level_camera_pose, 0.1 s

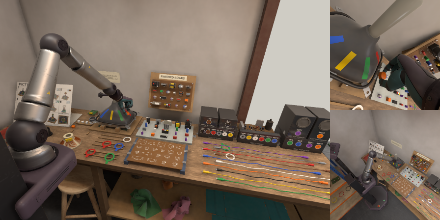R -237 566 1033, 25 97 -8, 28 0 96, 11, tips 15 28 124, 15 62 125, 6 45 63, -10 42 56, -22 42 51. Base. Camera 708, 1 46 89, 100 -3 0
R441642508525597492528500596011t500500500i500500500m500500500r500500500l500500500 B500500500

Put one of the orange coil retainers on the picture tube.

R449646518524597491535500594000t501515496i502487496
